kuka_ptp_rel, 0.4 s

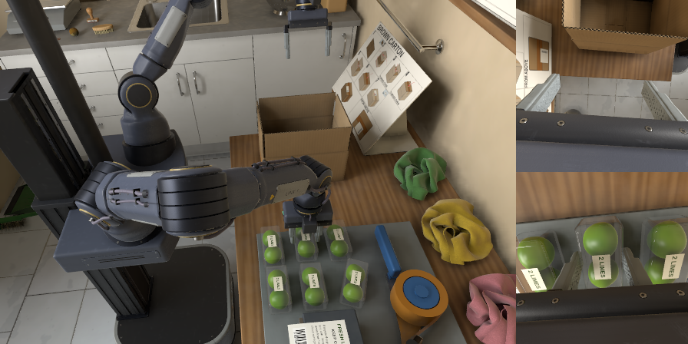R joints 30 47 40 98 -59 60 -49, 486 -227 908, 0 0 -100, 100 -4 0, 52. L joints 15 40 22 48 -11 95 -91, 578 265 1154, -2 -38 -93, -100 3 0, 110. Torso joints 562. Base. Camera 351 -725 1657, 4 71 -71, 99 -10 -5

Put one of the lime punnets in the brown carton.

R: PTP_REL {A1 0.29, A2 -6.43, A3 5.16, A4 -1.70, A5 6.28, A6 7.27, A7 -3.33}
R: GRIP(45.9)
L: PTP_REL {A1 0.09, A2 -0.06, A3 0.01, A4 0.29, A5 0.01, A6 -0.23, A7 -0.03}
SET_torso({t1 1.2})
